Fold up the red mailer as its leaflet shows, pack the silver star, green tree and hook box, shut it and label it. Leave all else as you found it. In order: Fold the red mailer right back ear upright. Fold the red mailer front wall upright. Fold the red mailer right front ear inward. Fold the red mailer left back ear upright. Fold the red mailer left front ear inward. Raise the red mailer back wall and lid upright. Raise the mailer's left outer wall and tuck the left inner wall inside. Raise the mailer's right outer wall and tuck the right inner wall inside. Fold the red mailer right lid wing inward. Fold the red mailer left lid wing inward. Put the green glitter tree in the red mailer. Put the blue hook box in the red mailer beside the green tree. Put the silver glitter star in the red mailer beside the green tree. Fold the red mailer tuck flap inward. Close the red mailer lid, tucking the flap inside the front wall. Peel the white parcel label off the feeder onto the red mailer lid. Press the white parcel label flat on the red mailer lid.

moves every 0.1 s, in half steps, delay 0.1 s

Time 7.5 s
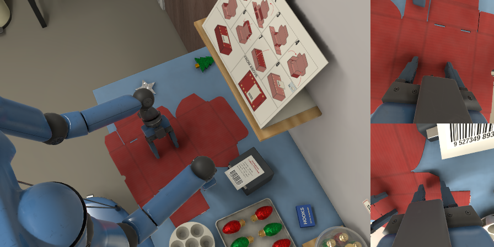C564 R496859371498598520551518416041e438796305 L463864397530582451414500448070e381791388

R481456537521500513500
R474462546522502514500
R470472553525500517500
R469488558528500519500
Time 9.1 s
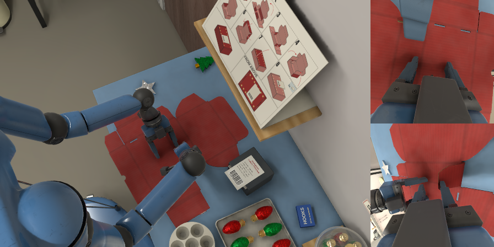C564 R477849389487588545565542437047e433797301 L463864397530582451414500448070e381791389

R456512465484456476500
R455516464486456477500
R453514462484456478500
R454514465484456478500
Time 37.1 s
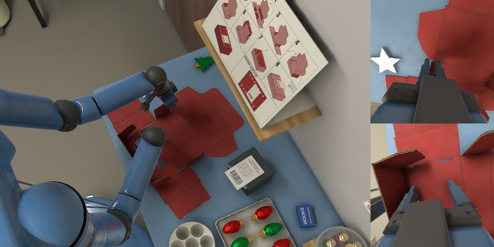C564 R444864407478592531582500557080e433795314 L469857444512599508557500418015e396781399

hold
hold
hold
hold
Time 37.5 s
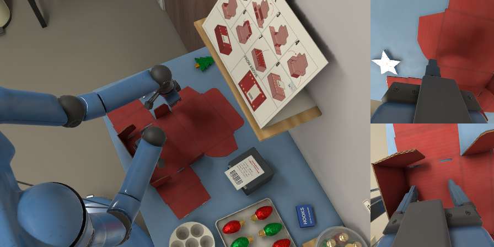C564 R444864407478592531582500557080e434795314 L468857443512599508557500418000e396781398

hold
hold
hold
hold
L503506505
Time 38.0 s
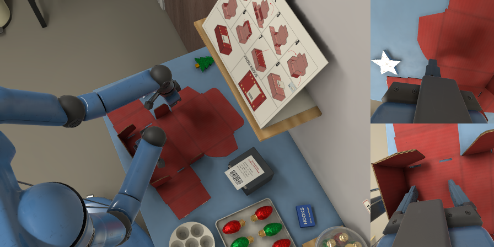C564 R444864407478592531582500557080e434795314 L469857443512599508557500418000e396781398

hold
hold
L503504505
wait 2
L493502499
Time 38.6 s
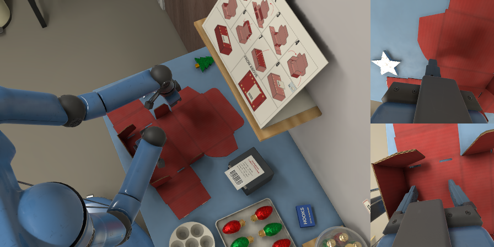C564 R444864407478592531582500557080e434795314 L469857444512599508557500418000e396781399

L482500493
L479496490
L479492490
L476492488497500500500
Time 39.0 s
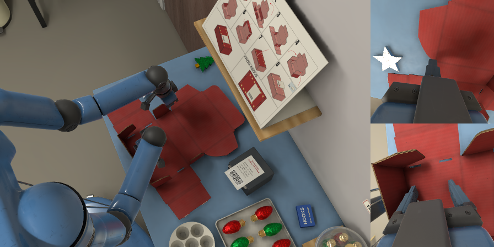C564 R444864407478592531582500557080e434795314 L465854442513599509557500418000e391785395

L472492481494500500500
L467492477496500499500
L463498473498500496500
L461504472501500493500
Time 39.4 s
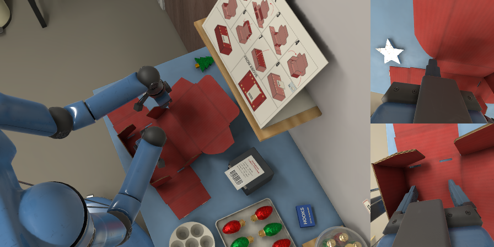C564 R444864407478592531582500557080e434795314 L460850438518598509557497418000e382790391

L460508473502500491500
L461514474502500491500
L464518474504498490500
L466524476505498491500
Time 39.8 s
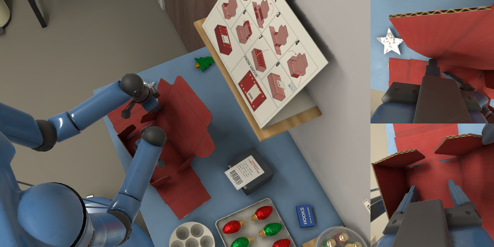C564 R444864407478592531582500557080e434795314 L452848432528595514557496418000e369795382

L467528477504500493500
L470532479502500494500
L478532486502500494500
L482530490500500500500
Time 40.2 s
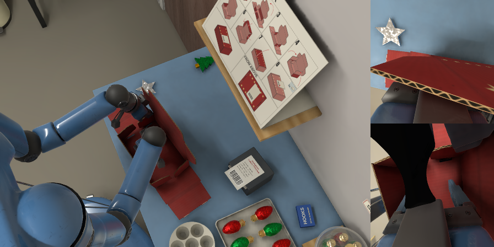C564 R444864407478592531582500558080e434795314 L447849428536591520557495418000e359797376

hold
R500534497
hold
R500530497
R501510496
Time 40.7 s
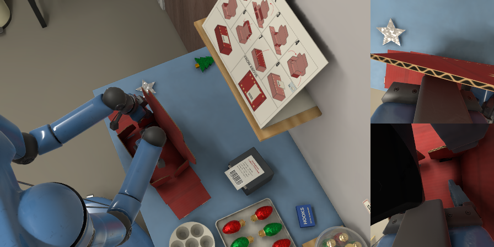C564 R444864407478592531582500558080e434795314 L447849428536591520557495418000e358797375

R504488493497504497480
R519468474494526498500
R535454456493546496500
R540456445491556498500
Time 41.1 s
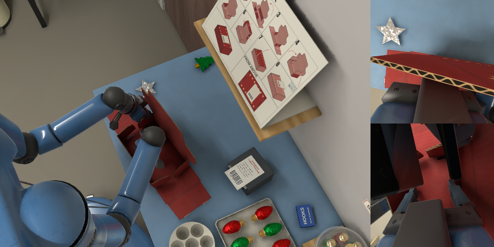C564 R447859402483594531589501546079e431797307 L447849428536592519557495418000e358797375

R540458447491558498500
R538466459495558496500
R535472469498558496500
R532474472498558496500
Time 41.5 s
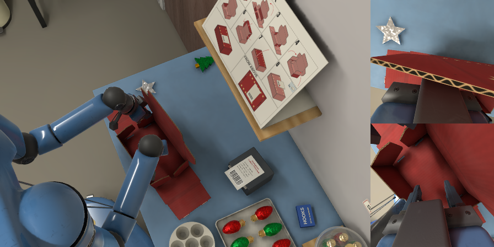C564 R455850391499595531600499503060e428798297 L446849427535592519557495418000e358797375

R529476472500556497500
R529480472504556495500
R529484470505558494500
R529492467508556494500
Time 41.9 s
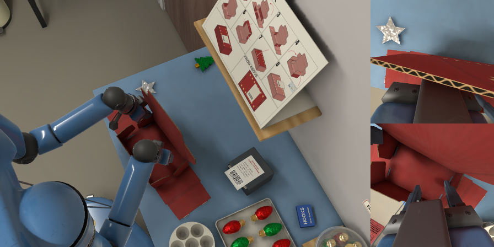C564 R463844383518594529589497455060e426798291 L446849427535592519557495418000e358797375

R529500467512556495500
R526504464514554493500
R520510467515550492495
R507536477515534489500
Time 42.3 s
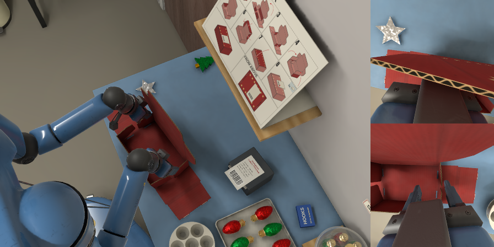C564 R468845376533590528567499426060e424797283 L446849427535592519557495418000e358797375

R491562487513516485480
R488564492509506487500
R494554498508500491500
R502538504508500491500
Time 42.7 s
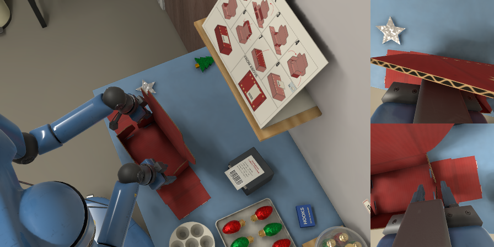C564 R466856373545584531557500418040e424796277 L446849427535592519557495418000e358797375

R509524508506500490500
R517516514
R521514518501500498471
R523512520500500500500
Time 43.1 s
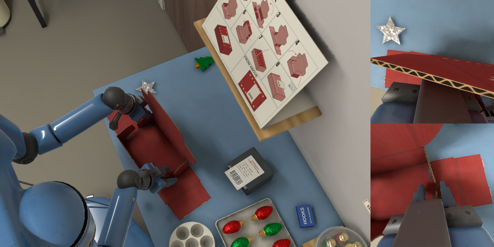C564 R469861374549580535558500418040e424796279 L446849427535592519557495418000e358797375

R521510516
R515506510
R509504508
R502508504
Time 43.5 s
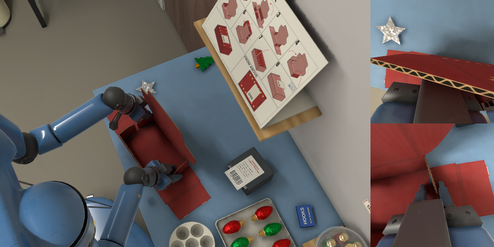C564 R472863377549580535557500418019e424797282 L446849427535592519557495418000e358797375

R499514502500500500488 L493530496
R497520500
R496526499
R497528497
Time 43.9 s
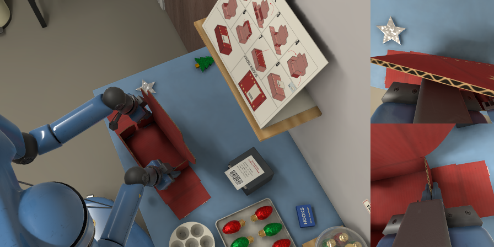C564 R472863377549580536558501418006e424797282 L446849427535592520557496418000e358797375

hold
hold
L466506497495500515540
L436488500492498525540
L430492519489498525540
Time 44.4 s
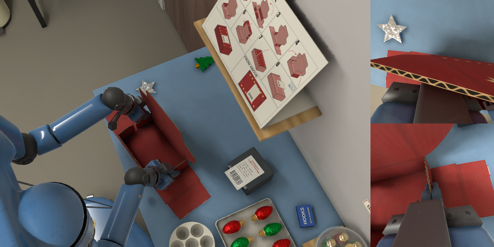C564 R472863378548580537559502419006e424797282 L439848427527595518558499419000e356798374

L430512538486500525540
L434530549482500524540
L439538555479500521539
L446544559479500519500
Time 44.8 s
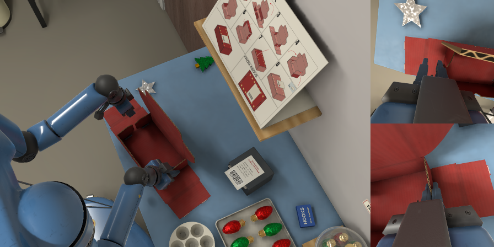C564 R472863378548580537559502419006e424797282 L425851435512599507558499419038e360797379

L456544557480500514500
L476528537
L494508513497500503500
hold
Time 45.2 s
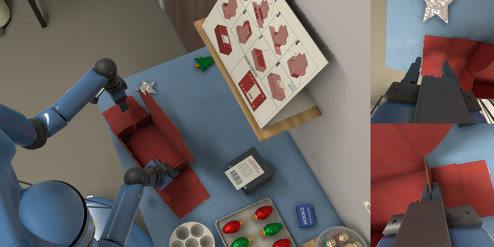C564 R472863378548580537559502419006e424797282 L417859444504600495558494419055e364795386

hold
hold
hold
hold
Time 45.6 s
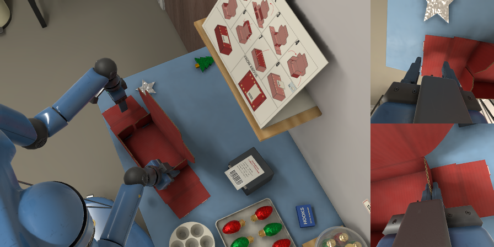C564 R472863378548580537559502419006e424797282 L417858444503600496558494419055e364795386

L503502500
hold
hold
hold
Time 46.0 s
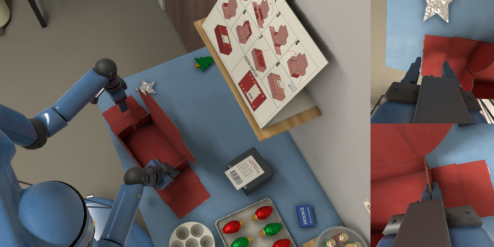C564 R472863378548580537559502419006e424797282 L417858444503600496558494419055e364796386

L494526500500498500500
L489548498500496500500
L491542498
L500526500
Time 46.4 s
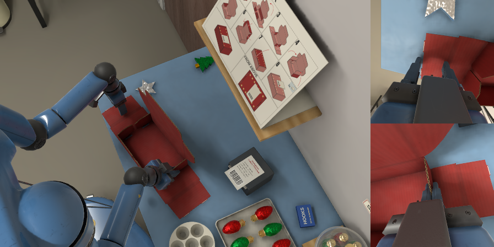C564 R472863378548580537559502419006e424797282 L415865443504600496560494420055e363796385

L508514494
L515508486
L515502486494500498500
L509494492493500496500
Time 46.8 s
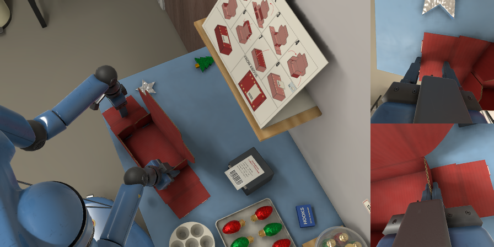C564 R472863378548580537559502419006e424797282 L416866442503600496560495420056e363796385

L508486491491500492500
L509480489489500491500
L510474488485502490500
L513470485479502487500
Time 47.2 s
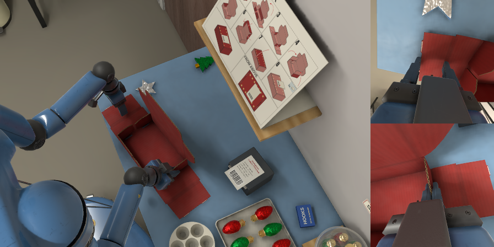C564 R472863378548580537559502419006e424797282 L417861442509599490559487421056e363796386

L518462479478500486500
L523458470479500484500
L531460461479500484500
L536468455476500485500
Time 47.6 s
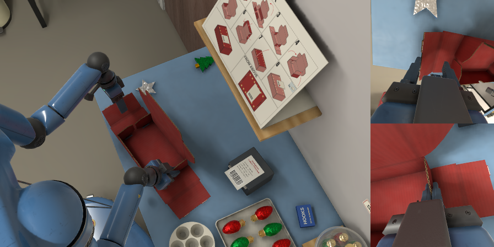C564 R472863378548580537558502419006e424797282 L420851438518596478557471423056e362796387

L540478450472500481500
L535490456472500481460
L502506501482500487460
L465520549494500498460
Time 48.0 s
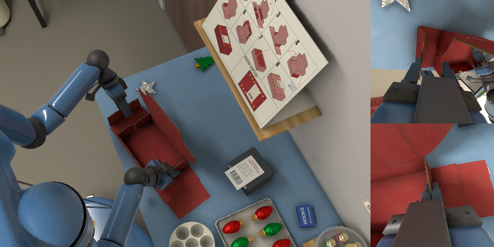C564 R472863378548579537558502419006e424797282 L424847432528589464553454429045e363795388

L448522572500500500460
L446522575502500501469
L455532564500500500500
L471546546497500497500
